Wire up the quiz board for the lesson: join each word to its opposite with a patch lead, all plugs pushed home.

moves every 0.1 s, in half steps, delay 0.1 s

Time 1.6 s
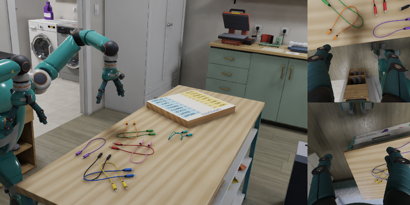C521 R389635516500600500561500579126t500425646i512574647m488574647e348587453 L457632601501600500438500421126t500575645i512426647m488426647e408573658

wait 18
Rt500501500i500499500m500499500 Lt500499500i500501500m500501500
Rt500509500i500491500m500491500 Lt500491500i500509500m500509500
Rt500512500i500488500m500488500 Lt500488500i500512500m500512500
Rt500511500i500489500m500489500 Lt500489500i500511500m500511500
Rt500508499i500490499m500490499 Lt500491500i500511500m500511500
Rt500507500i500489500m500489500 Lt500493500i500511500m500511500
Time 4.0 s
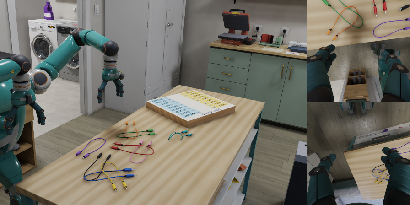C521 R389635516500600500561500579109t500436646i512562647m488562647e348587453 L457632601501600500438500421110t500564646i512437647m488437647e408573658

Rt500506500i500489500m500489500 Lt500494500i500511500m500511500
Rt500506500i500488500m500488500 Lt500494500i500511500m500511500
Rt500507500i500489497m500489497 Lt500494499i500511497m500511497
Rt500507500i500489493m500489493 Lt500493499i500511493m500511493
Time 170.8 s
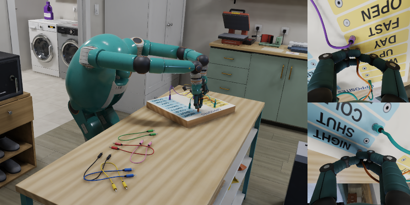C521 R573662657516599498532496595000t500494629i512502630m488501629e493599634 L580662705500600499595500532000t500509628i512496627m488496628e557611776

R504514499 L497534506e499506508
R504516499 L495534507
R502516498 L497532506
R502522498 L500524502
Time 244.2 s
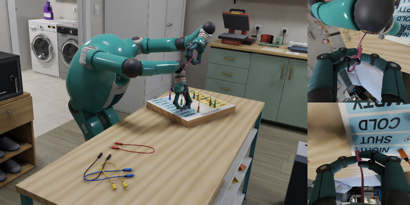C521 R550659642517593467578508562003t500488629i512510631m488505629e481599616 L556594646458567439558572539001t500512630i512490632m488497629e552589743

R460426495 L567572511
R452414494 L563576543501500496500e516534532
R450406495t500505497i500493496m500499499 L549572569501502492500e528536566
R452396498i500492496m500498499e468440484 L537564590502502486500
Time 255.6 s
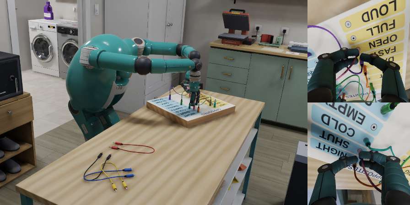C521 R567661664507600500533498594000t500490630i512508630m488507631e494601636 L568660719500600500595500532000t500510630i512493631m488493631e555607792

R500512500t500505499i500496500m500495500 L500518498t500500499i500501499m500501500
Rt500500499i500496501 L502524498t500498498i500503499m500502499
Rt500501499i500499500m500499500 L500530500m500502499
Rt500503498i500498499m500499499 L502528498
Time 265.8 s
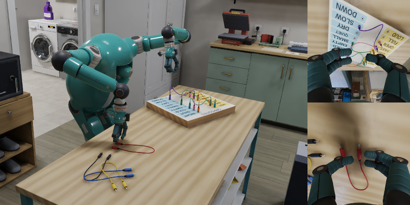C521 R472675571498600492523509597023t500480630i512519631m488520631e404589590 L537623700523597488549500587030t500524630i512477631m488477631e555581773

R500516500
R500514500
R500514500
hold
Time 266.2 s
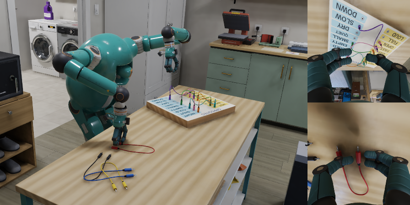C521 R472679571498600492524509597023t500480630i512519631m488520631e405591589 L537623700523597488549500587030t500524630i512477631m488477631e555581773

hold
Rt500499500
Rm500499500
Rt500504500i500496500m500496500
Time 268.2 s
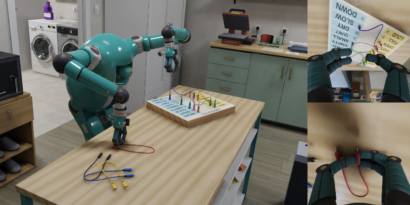C521 R472680571498600492524509597005t500488628i512510630m488510630e405591589 L537623700523597488549500587030t500524630i512477631m488477631e555581773

R500452500503504494500
R499430504508508487500
R501404510511512481500
R504388517513514478500
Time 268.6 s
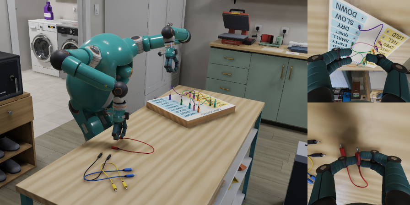C521 R472670571503600494527505596005t500488629i512510630m488510630e401587591 L537623700523597488549500587030t500524630i512477631m488477631e555581773

R507384523517514476500
R508384527520516474500e452472528
R508380531522518471500e450482528
R509378536524518469500
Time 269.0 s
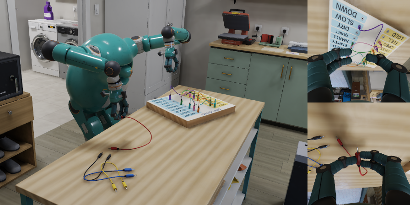C521 R474645576520598504537488592005t500488629i512510630m488510630e391578596 L537623700523597488549500587030t500524630i512477631m488477631e555582773

R511372538524520469500
R509374538526520471500
R510376534528518471500
R510380530530516470500
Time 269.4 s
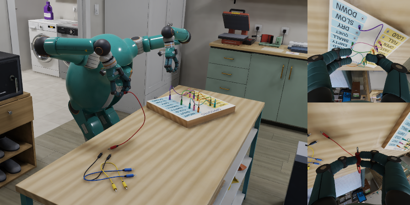C521 R476618584543589516544464582005t500488629i512510630m488510630e381576601 L537622700523597488549500587030t500524630i512477631m488477631e555582773

R507386525530516472500
R504392519530514474500
R503398510529512476500
R501410504527510479500
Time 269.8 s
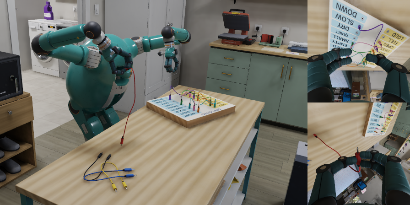C521 R478592590562573528543438566005t500488629i512510630m488510630e378575604 L537623700523597488549500587030t500524630i512477631m488477631e555582773

R502424502523508481500
R503436504520508483500i500488493m500488493
R510454513516506488500
R521472523509504493500
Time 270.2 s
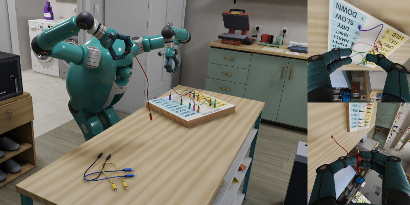C521 R478576591573559535538423552005t500488629i512510630m488510630e377575604 L537623700523597488549500587030t500524630i512477631m488477631e555582773

R533486537504502497500
R540496546502500498500
R549500557
R556502566
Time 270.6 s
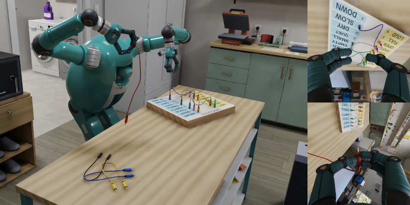C521 R484570597576553537535418545005t500488629i512510630m488510630e379575603 L537623700523597488549500587030t500524630i512477631m488477631e555582773

R570500582
R581500591
R590500601
R593500607
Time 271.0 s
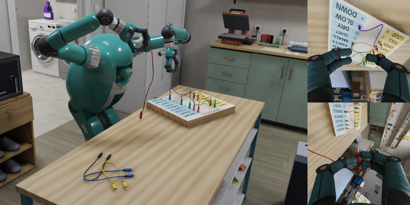C521 R497570613576553537535418545005t500488629i512510630m488510630e389575598 L537623700523597488549500587030t500524630i512477631m488477631e555582773

R592498611e614492475
R589498607 L500502498
R582498598 L494506485
R574500584 L488516468498504500500
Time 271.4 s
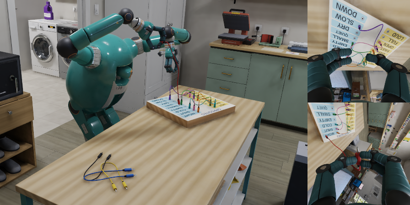C521 R519570640576553537535418546005t500488629i512510630m488510630e413574592 L537623700523597488549500587030t500524630i512477631m488477631e555582773

R563502571 L481534449496512497500
R551506559 L476548438495520495500
R542514550e551490513 L476558434495524495500
R535524541 L484562437493528493500
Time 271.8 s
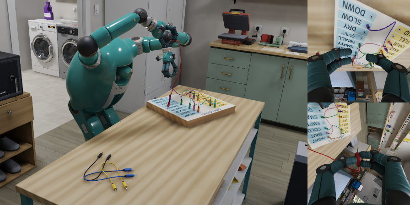C521 R532570655576553537535418546005t500488629i512510630m488510630e434572594 L534628691523596485554500584030t500524630i512477631m488477631e556586763

R524532529 L497570445493528493500
R514538516 L506574452493526493500
R507540507 L506574456495520493500
R502540502t500513492m500487492 L501566460497514496500
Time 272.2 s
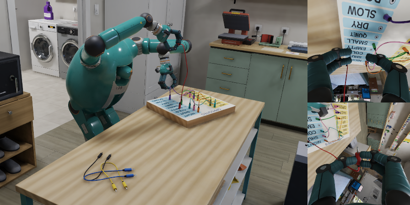C521 R538576663576553537535418545005t500488629i512510630m488510630e440572596 L532642678524594476569501572030t500524630i512477631m488477631e556596756

R498534500 L498550471496508497500
R498526500 L498530484
R500516500 L497512492
R500508498 L498504498500500500500
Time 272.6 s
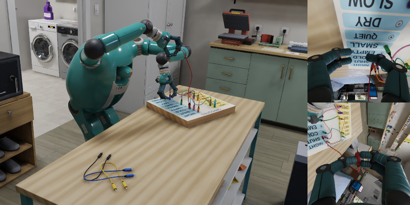C521 R539584663576553537535418545005t500488629i512509630m488509630e440575595 L533655670524593472576500565030t500524630i512477631m488477631e555603752

hold
R500500500
hold
hold
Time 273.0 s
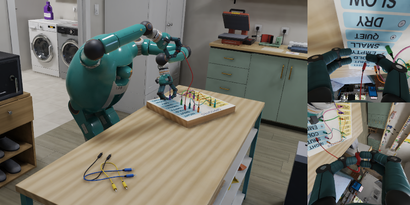C521 R539585663576553537535418545005t500488629i512509630m488509630e439575594 L532656670524593472576500565030t500524630i512477631m488477631e555603751

hold
L515504490506498497500
L533508480515496494500e490486466
L548512472523494491500
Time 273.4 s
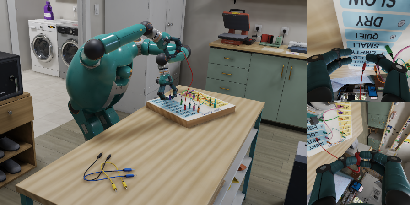C521 R539585663576553537535418545005t500488629i512509630m488509630e439575594 L534656669525593473575498566030t500524630i512477631m488477631e555603750

L557514465526492489500
L559516463526492487500
L557516465524492489500
L549512464517494492500
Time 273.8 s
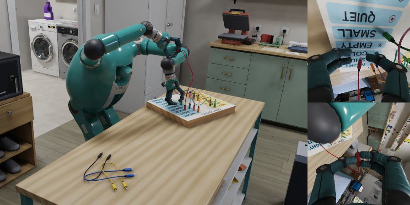C521 R539586663576553537535418545005t500488629i512509630m488509630e439575594 L545659663533594492571481568030t500524630i512477631m488477631e550601738

L539510463509498495500
L531506466
L524506473
L514504486
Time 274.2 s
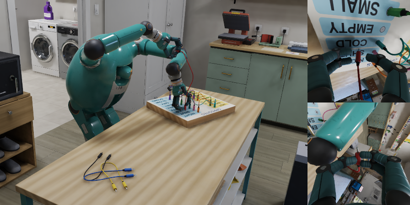C521 R539585663576553537535418545005t500488629i512509630m488509630e439575594 L554662655536593502568472567030t500524630i512477631m488477631e545601728

hold
L500500500
hold
hold
L500498500494500497500
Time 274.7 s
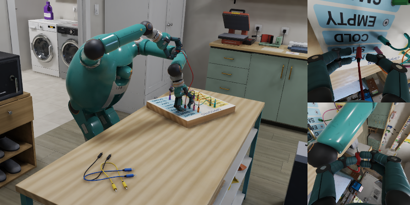C521 R539585663576553537535418545005t500488629i512509630m488509630e439575594 L556662653536593501569472567030t500524630i512477631m488477631e544602727

L498498502489500494500
L497498504485502494500
L497498504483502492500
L498498502487502494500
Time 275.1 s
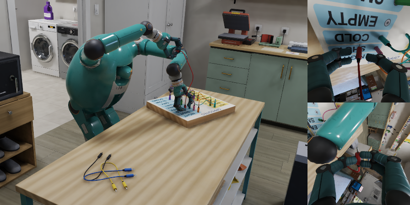C521 R539585663576553537535418545005t500488629i512509630m488509630e439575594 L556662654539592494568475569030t500524630i512477631m488477631e546602730

L498500502490502497500
L498500500494500497500e505494509
hold
L500498500
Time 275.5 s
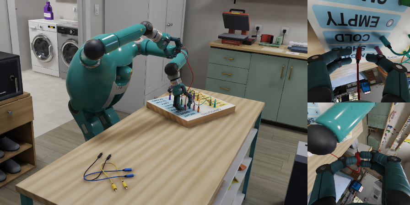C521 R539586663576553537535418545005t500488629i512509630m488509630e439575594 L556661654543589487568478570030t500524630i512477631m488477631e548602734

hold
hold
hold
hold
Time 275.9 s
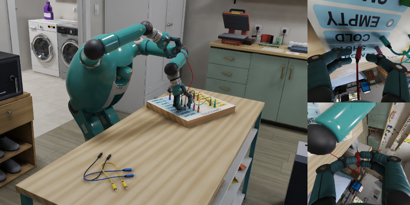C521 R539585663576553537535418545005t500488629i512509630m488509630e439575594 L556661654543589487568478570030t500524630i512477631m488477631e548601734

Lt500495500i500505500m500505500
hold
Rt500513493m500487491 L500500502t500495500i500505500m500505500
Lt500497500i500505500m500505500
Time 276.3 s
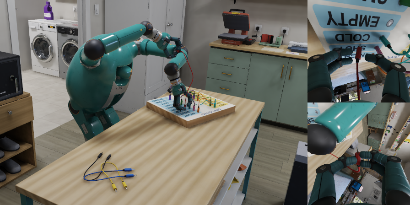C521 R539585663576553537535418545005t500488629i512509630m488509630e439575594 L556661654543589487568478570024t500521630i512480631m488480631e548601734

Lt500498500i500505500m500505500
Lt500498500i500505500m500505500
Lt500497500i500505500m500505500
Lt500496500i500505500m500505500
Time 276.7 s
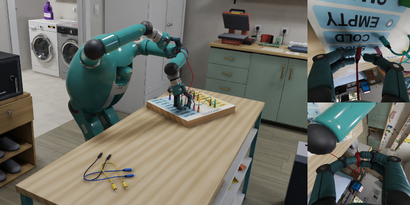C521 R539585663576553537535418545005t500488629i512509630m488509630e439575594 L556661654543589487568478570016t500518630i512485631m488485631e548601734

Lt500496500i500505500m500505500
Lt500496500i500505500m500505500
Lt500496500i500503500m500505500
Lt500500499i500501499m500501500
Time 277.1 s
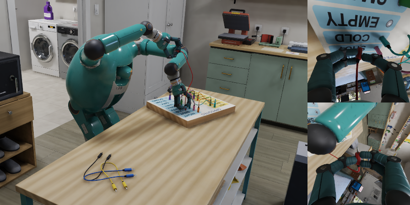C521 R539585663576553537535418545005t500488629i512509630m488509630e439575594 L556661654543589487568478570006t500514630i512490631m488491631e548601734

Lt500498497i500503497m500501498
Lt500496496i500506496m500502497
Lt500494496m500503497
Lm500503499
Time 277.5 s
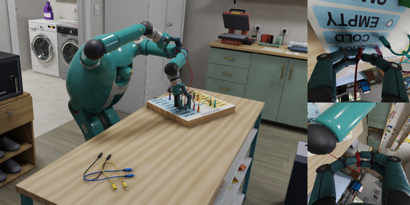C521 R539585663576553537535418545005t500488629i512509630m488509630e439575594 L556661654543589487568478570005t500514629i512490631m488493630e548601734

L500498500t500493497i500507496
R497500494 L494486503497500504500i500508496
R494500485 L483476508497502508500
R491498477 L459474521492504513500i500509495
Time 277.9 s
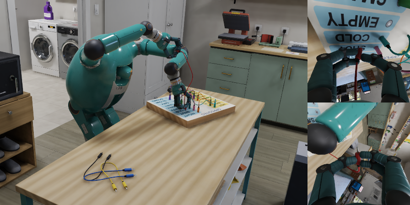C521 R539585663576553537535418545005t500488629i512509630m488509630e439575594 L555660654542590486568479570003t500513629i512490632m488495629e549601734

R486498468 L435478534489504519500
R482496455e459500493 L419480546484506528500
R477496447 L414482553481508534500
R472494438 L422470558479510538500
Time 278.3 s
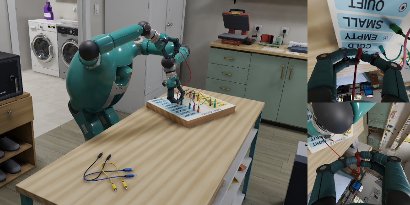C521 R536585656576553537535418545005t500488629i512509630m488509630e432576593 L542655661529593477572495569003t500512629i512490632m488495629e553601744

R469496431 L436454558477510539500e521504598
R465498427 L472430543476510541500
R461504426 L511414524476510541500
R455512426 L540408501474510541500i500510494m500501501
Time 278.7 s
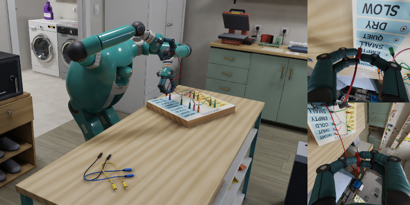C521 R529584641576553537535418545005t500488629i512509630m488509630e419578591 L529645672501592460574526562003t500512629i512490632m488495629e557602763

R451524429 L557412483475510539500
R453542445 L564418470477510537500
R456560466 L567420463477508533500
R470572498 L565422454480506528500
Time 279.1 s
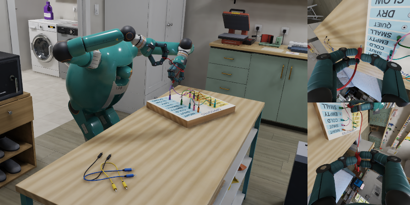C521 R521588627577553537535418545005t500488629i512509630m488509630e403579592 L537628670475581447568554550003t500512629i512490632m488495630e557603772

R485578524496500503500 L557426449485504520500
R497572536485504510500 L545430447492502511500
R507556539474508517500 L531438452e490456436
R511542536465512520500e567504483 L513450459e490454450
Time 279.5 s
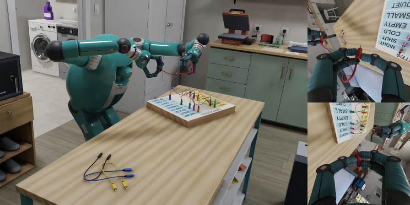C521 R515605629575557533538421549005t500488629i512509630m488509630e398579593 L551609659458567439558572539003t500512629i512490632m488495631e557601760

R514532530463516521500 L500464472e490470466
R514526528461516521500 L496478483
R515526526459516521500 L497490492
R517526526459516521500
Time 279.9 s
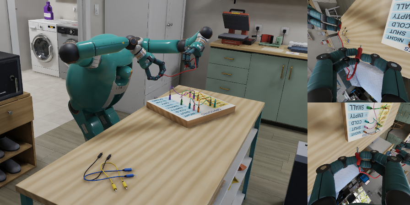C521 R517614636567573509554443563005t500488629i512509630m488509630e415580590 L552600652458567439558572539003t500512629i512490632m488495631e555594751

R517524526459516521500
R519526527459516521500 L500500500
R521528527459516519500
R524534529459516519500
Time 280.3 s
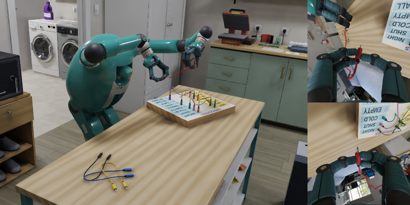C521 R521620641555581478568473569005t500488629i512509630m488509630e444579594 L552600652458567439558572539003t500512629i512490632m488495631e554594751

R530540532463514517500e620492572 Li500511493
R540548535476508511500e590488566
R548556537489502505500e569502556
R552562531496500501500e557522542
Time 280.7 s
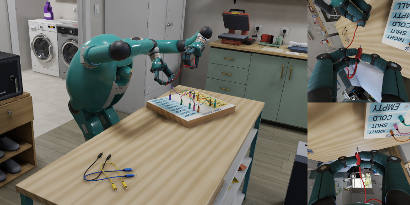C521 R527628647542577453576499565005t500488629i512509630m488509630e468577608 L552600652458567439558572539003t500512629i512490632m488495631e554594751

R553564523e546536532
R552560515e537540525
R549558509e529536522
R542560504
